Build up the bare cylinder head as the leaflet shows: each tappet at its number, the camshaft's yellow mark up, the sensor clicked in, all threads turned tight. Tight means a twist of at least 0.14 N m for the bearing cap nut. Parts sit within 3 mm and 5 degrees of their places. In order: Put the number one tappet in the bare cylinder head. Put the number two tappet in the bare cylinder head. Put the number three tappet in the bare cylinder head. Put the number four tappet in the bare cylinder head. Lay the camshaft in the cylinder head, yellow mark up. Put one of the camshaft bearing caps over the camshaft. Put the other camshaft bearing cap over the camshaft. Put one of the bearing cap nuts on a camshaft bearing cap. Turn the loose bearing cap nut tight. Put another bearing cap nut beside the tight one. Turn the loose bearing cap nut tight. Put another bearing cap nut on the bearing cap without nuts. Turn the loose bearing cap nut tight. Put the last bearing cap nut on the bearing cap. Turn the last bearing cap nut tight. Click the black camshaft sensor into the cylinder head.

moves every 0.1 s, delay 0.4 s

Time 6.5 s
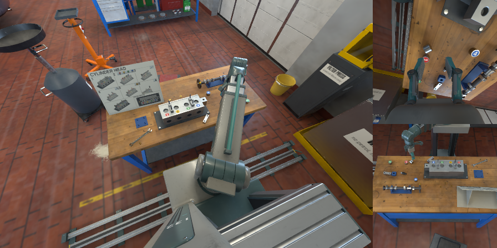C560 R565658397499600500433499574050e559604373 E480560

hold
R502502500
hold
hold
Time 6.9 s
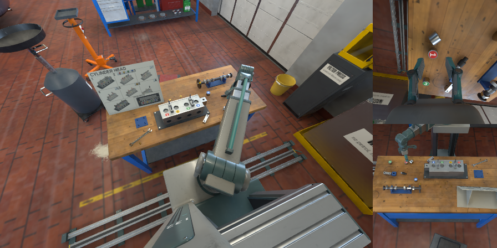C560 R579670399499600500441500581050e570614376 E480560

R500515500
R501529501
R501534501
R501528501
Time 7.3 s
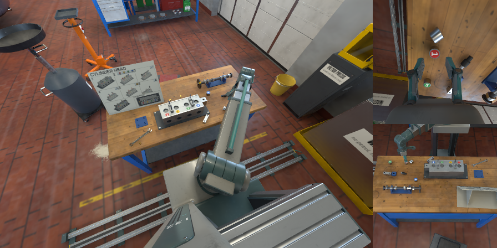C560 R581672399500600500442500581050e572616376 E480560

R500517500
R500509499
R500504500
hold
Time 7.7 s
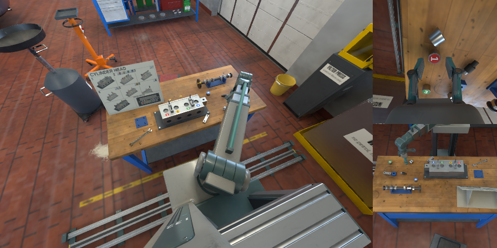C560 R581681400500600500442500581050e572622376 E480560

hold
R500500500500500499473
hold
hold
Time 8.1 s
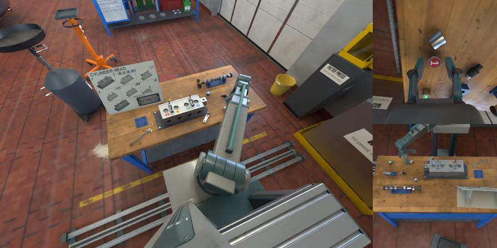C560 R581685400500600500442500581050e572626376 E480560

hold
hold
hold
hold
hold
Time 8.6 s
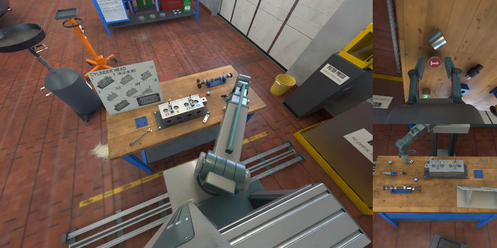C560 R581685400500600500442500581043e572626376 E480560

R500480500
R498460500500501500500
R492443499500502500500
R483440496500503500500
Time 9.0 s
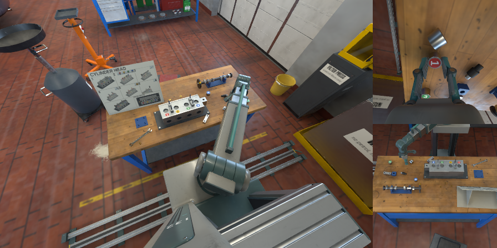C560 R581685400500600500442500581032e572626376 E480560

R470445494500503500500
R459452492500503501500
R448464490499503501500
R442473488499503501500
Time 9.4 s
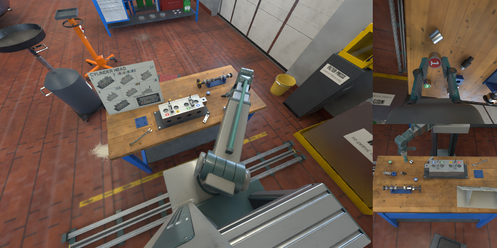C560 R580671400501600500443500582032e571617376 E480560

R437480487500503500500
R436483487500504500500
R436484487500504501500
R436484488500504501500
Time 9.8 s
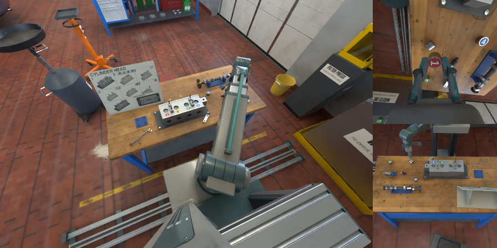C560 R565655397500600500446500584032e561603373 E480560

R436484487500503501500
R436484487500503501500
R436484487500503501500
R436484488500503501500
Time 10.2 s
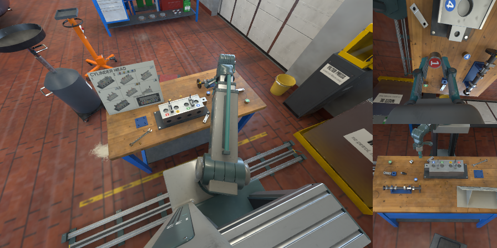C560 R543649392501600500450500587032e542598368 E480560

R436484488500503501500
R436484488499503501500
R436484488499504501500
R436484488
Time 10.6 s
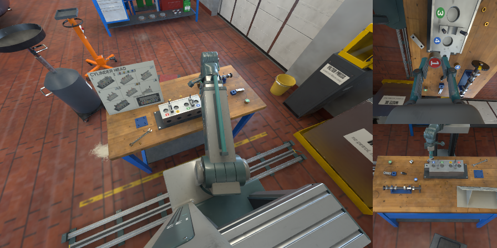C560 R521643388501600500453500588032e524593364 E480560

R436484487500504501500
R436485487
R436492487500504501500
R437503488
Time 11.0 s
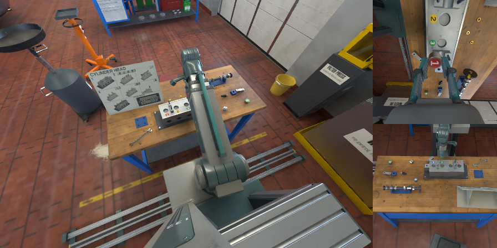C560 R498637383501600500457500590032e507589361 E480560

R447523491500504500500
R460541493
R477551496500503501500
R489552498500503501500
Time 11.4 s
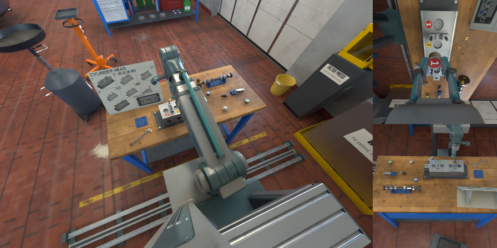C560 R476633379500600500460500592032e488585358 E480560

R496543499
R499533500
R500519500
hold
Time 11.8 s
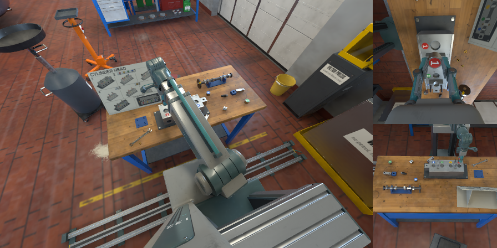C560 R463647376501600500464500593032e476594356 E480560

hold
hold
hold
R500501500
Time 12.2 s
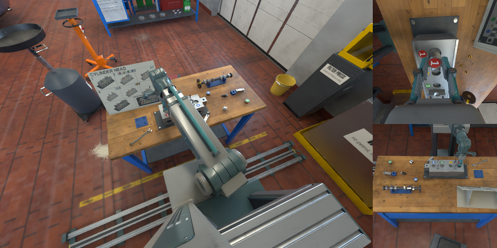C560 R462658376500600500465500594032e476604355 E480560

R499503500
R499505500
R499505500
R499505500
R499505500
R500506500
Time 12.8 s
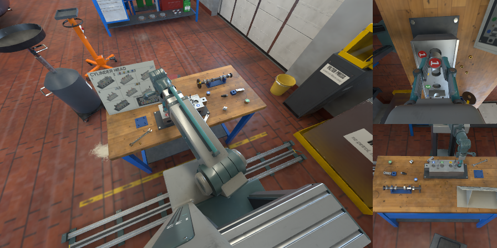C560 R462658376500600500465500594032e476605355 E480560

R500506500
R500506500
R500506500
R500506500
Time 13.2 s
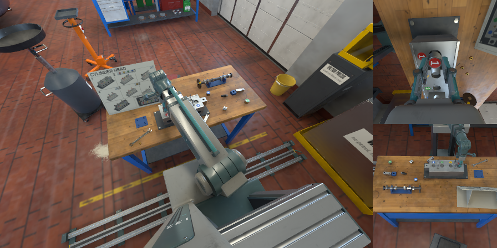C560 R462660376500600500465500594032e475606355 E480560

R500506500
R500506500
R500507500
R500507500
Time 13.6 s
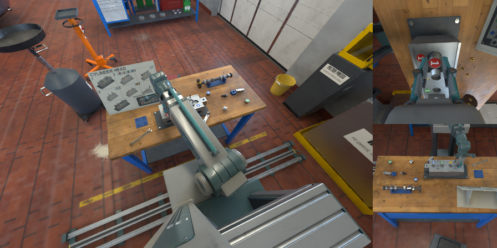C560 R462663376500600500465500594032e475608355 E480560

R500506500
R500504500
hold
hold
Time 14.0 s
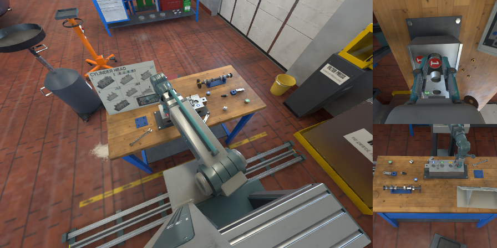C560 R462665376500600500465500594032e475610355 E480560

R500500500
R500500500500500500511
hold
hold
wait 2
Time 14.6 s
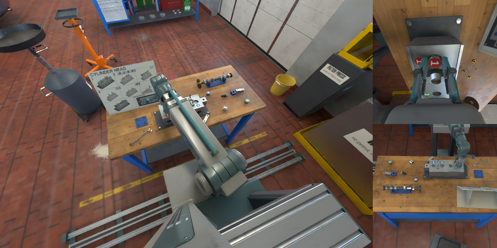C560 R462666376500600500465500594032e475611355 E480560

hold
R500496500500500501508
R500480500500501502500
R500461500501503503500
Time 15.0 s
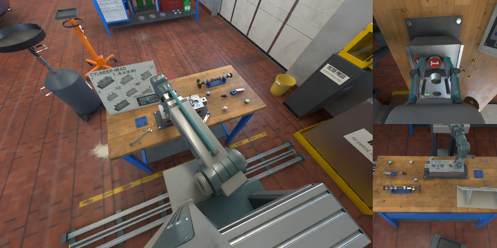C560 R462666376500600500465500594043e475611355 E480560

R502446500502506505500
R507440501503508507500
R521445503503509508500
R536455506503509509500
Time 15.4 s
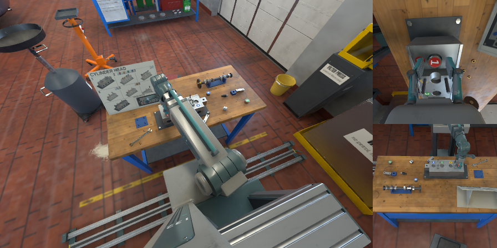C560 R462664376499600500465500594051e476610355 E480560

R550475510502509509500
R556493515502509510500
R558506522502509510500
R557512527502509509500
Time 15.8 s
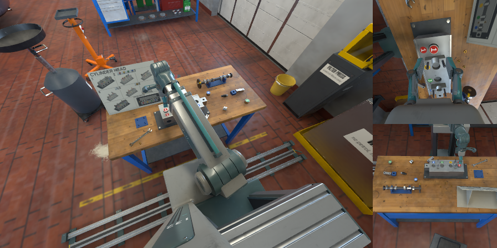C560 R464645377492600504473494596051e481594354 E480560

R557514528502509509500
R558514526502509509500
R561514521502509509500
R562513516501509509500
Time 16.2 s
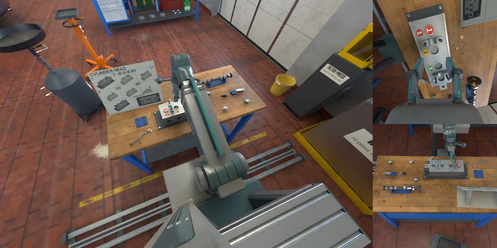C560 R483639381480598508485489598051e501591355 E480560

R563514510501509509500
R563514506501509510500
R563514500500509510500
R563514496500509510500
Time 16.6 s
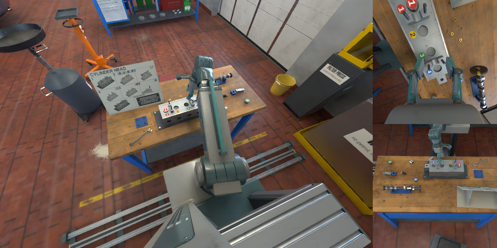C560 R503644391470595512497487599051e522596360 E480560

R562515491500509509500
R562516487500508509500
R561516486499508510500
R560516489499508510500
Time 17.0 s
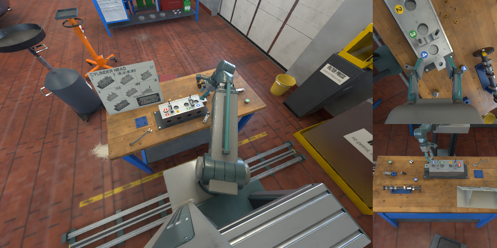C560 R525649393460590516510486599051e544602360 E480560

R560517496499508510500
R560519502498507510500
R559525506498507510500
R553533507498507510500
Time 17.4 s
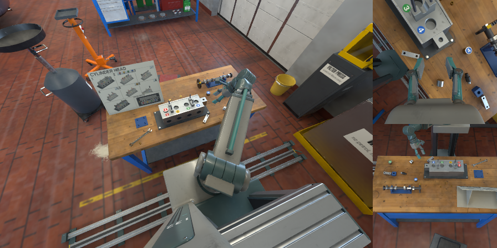C560 R547654390451585521521489597051e566609355 E480560

R535544505498507510500
R515552504498506510500
R497551505
R487543506499502503500
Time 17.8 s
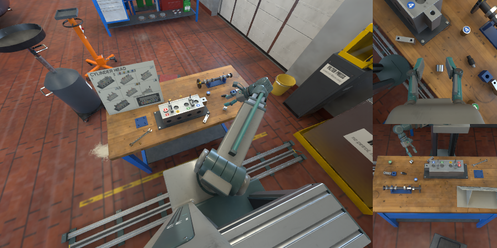C560 R569661389442578524531494595051e587617355 E480560

R485530506
R487520505
R492510503
hold
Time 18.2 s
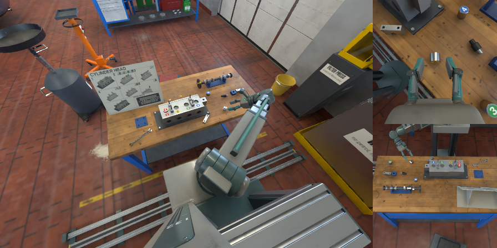C560 R577678391435571527538500592051e598634356 E480560

hold
hold
R500500501500500499472
hold
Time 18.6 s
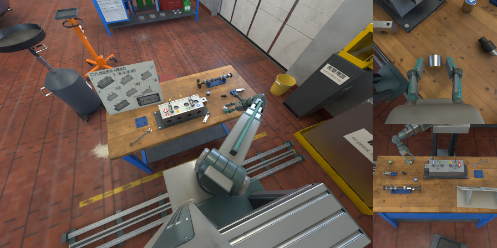C560 R572686393434570527539501592051e595641358 E480560

R500500500
hold
hold
hold
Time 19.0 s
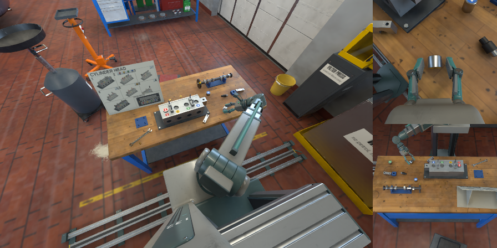C560 R572687393435571527539500592050e594641358 E480560

hold
hold
R503484499
R505470498498500496500
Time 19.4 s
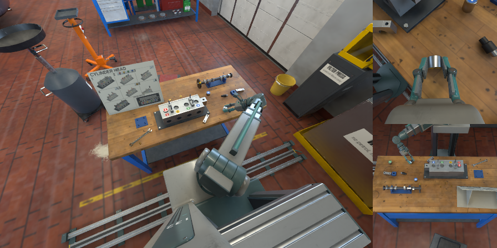C560 R572687393435571527539500592032e594641358 E480560

R506471497492500482500
R506484496485500466500
R506496496480500454500
R508499496479500450500
R510500496479500449500
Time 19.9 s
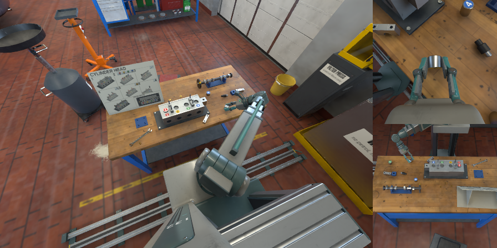C560 R573680393437573526539500592032e594637358 E480560

R510499497479500449500
R510500497479500448500
R509500497479500449500
R509504497481499454500
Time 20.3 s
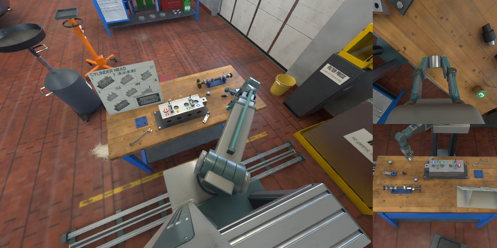C560 R575678391484598506539501592032e577623364 E480560

R508509497484499463500
R507516497490500476500
R504520498
R502516499
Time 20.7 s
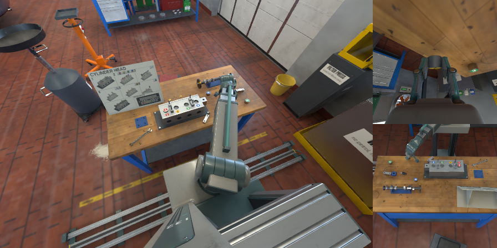C560 R579679390543588481540500592032e552625375 E480560

hold
hold
hold
hold
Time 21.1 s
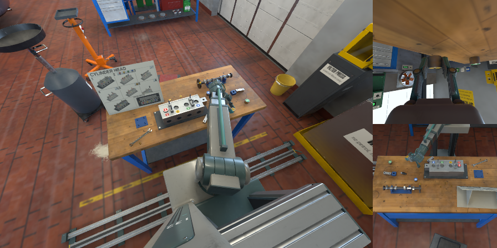C560 R581684389565571472540500592032e541639380 E480560

R500501500
R500504500
R500506500
R500506500
R500505500
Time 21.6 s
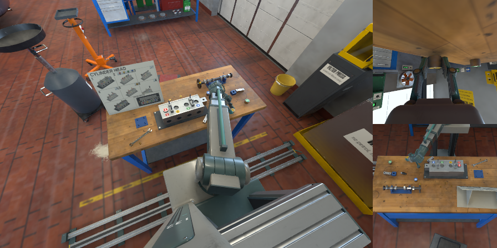C560 R581685389565571472540500592032e541640380 E480560

hold
hold
hold
hold
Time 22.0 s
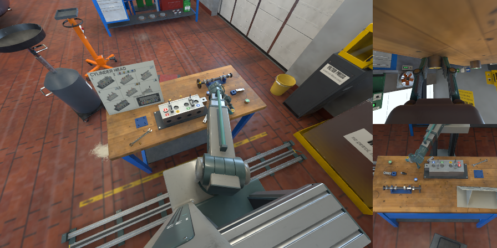C560 R581687389565571472540500592032e541642380 E480560

R500500500500500500519
hold
hold
hold
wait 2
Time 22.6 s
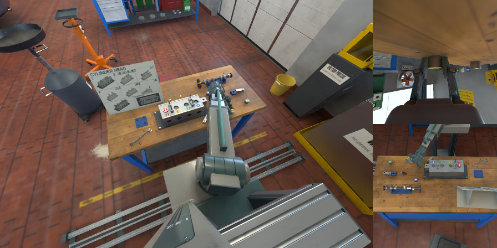C560 R581688389565571472540500592032e541642380 E480560

R499498500
R494487503
R489475505500499503500
R490472505500493514500
R495477501501487527500
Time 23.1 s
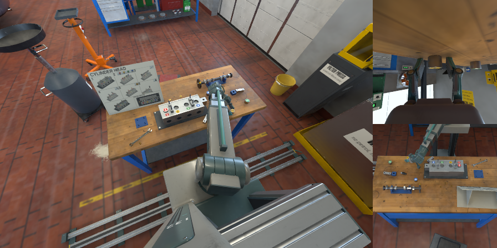C560 R581688389565571472540500592051e541642380 E480560

R501483499502481537500
R504486498505478541500
R505487499508475541500
R506487498510476538500
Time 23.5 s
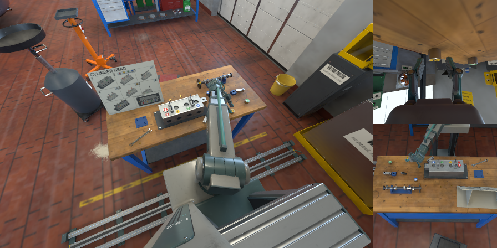C560 R578681390562574474537502593051e541635380 E480560

R509489496509481529500
R512492495506488518500
R510495496
R506498498501498503500
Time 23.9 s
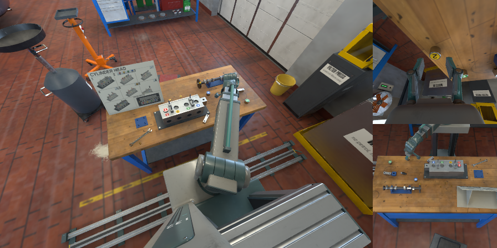C560 R579676390526596489510509599051e557621372 E480560

hold
hold
hold
R500515500
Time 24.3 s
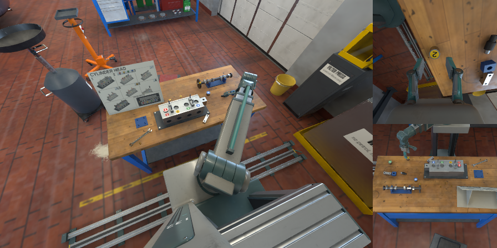C560 R583672388500600500491500600051e572616366 E480560

R500529500
R500535500
R500529500
R500517500
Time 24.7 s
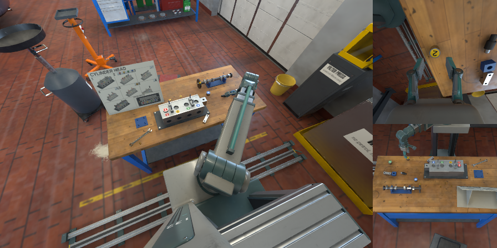C560 R583672388499600500490500600051e573616365 E480560

R500509500
hold
hold
hold
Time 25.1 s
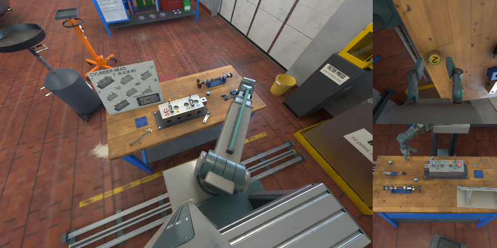C560 R583682388500600500490500600051e573624366 E480560

R500500500500500500472
hold
hold
hold
hold
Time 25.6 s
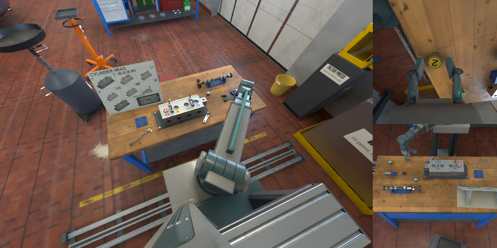C560 R583685388500600500490500600051e573626366 E480560

hold
hold
hold
hold
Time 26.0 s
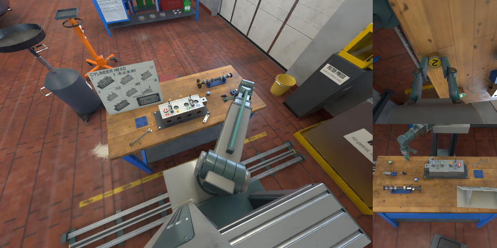C560 R583685388500600500490500600032e573626366 E480560

hold
R496480500
R491461499500499500500
R481447499500498500500
R470447498500497500500
R457454498500496500500
R447461497500496500500
